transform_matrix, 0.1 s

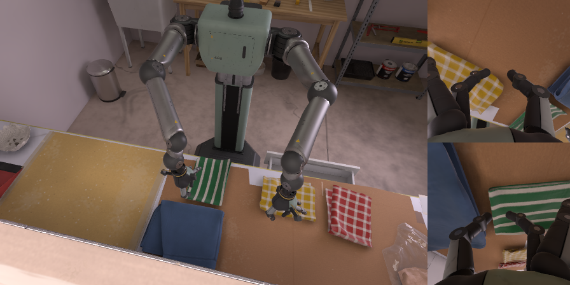R 662 -66 931, -4 19 -98, -100 0 4, 24, tips 0 -21 144, 23 102 129, 0 20 146, -23 103 129. L 711 318 956, 14 2 -99, 49 -87 6, 30, tips 0 25 145, 23 -103 129, 0 -23 146, -23 -103 129. Base. Camera 1174 148 1979, -59 -13 -79, -21 98 1
right matrix: -0.005 -0.999 -0.038 0.662 -0.982 -0.002 0.187 -0.066 -0.187 0.038 -0.982 0.931; gripper: 0.024; thumb: 0.000 -0.021 0.144; index: 0.023 0.102 0.129; middle: 0.000 0.020 0.146; ring: -0.023 0.103 0.129
left matrix: 0.859 0.491 0.144 0.711 0.494 -0.869 0.015 0.318 0.132 0.058 -0.990 0.956; gripper: 0.030; thumb: 0.000 0.025 0.145; index: 0.023 -0.103 0.129; middle: 0.000 -0.023 0.146; ring: -0.023 -0.103 0.129
base: 0.000 0.000 0.000

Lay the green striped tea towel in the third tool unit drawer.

right matrix: -0.005 -0.999 -0.038 0.662 -0.982 -0.002 0.188 -0.066 -0.188 0.038 -0.982 0.931; thumb: 0.000 -0.022 0.144; index: 0.023 0.102 0.130; middle: 0.000 0.021 0.147; ring: -0.023 0.102 0.129
left matrix: 0.791 0.598 0.129 0.703 0.606 -0.795 -0.032 0.284 0.084 0.103 -0.991 0.959; thumb: 0.000 0.024 0.145
